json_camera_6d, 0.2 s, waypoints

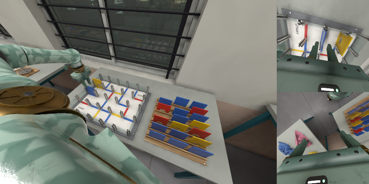R 529 159 33, 0 68 74, -76 -48 44, 110. L -367 -56 680, 0 67 74, 37 -69 62, 28. Base. Head 41 48. Camera 592, 0 -67 -74
{"right": {"position": [0.529, 0.159, 0.033], "rotation": [-0.651, 0.559, -0.514, -0.759, -0.481, 0.439], "gripper": 0.110}, "left": {"position": [-0.367, -0.056, 0.680], "rotation": [-0.928, -0.275, 0.250, 0.372, -0.689, 0.622], "gripper": 0.028}, "base": [0.000, 0.000, 0.000], "head": [0.708, 0.831]}

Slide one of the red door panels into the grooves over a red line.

{"right": {"position": [0.529, 0.158, 0.033], "rotation": [-0.651, 0.559, -0.514, -0.759, -0.482, 0.438], "gripper": 0.110}, "left": {"position": [-0.350, -0.061, 0.663], "rotation": [-0.928, -0.274, 0.251, 0.372, -0.687, 0.624], "gripper": 0.028}, "base": [0.000, 0.000, 0.000], "head": [0.707, 0.831]}
